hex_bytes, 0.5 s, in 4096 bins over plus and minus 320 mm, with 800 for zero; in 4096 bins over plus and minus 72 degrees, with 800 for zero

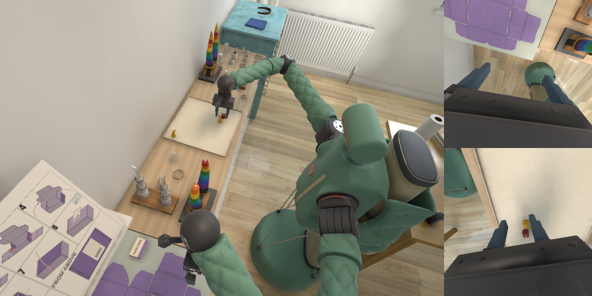R 96 968 1034, 0 100 -1, -98 0 21, 46. L 7 753 213, 0 100 0, 23 0 97, 110. Base. Camera 1102, 8 77 63, 100 -10 0

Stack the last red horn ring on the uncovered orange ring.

57680C9447FE7FC7E995D7FF8027FE800800800000800800800
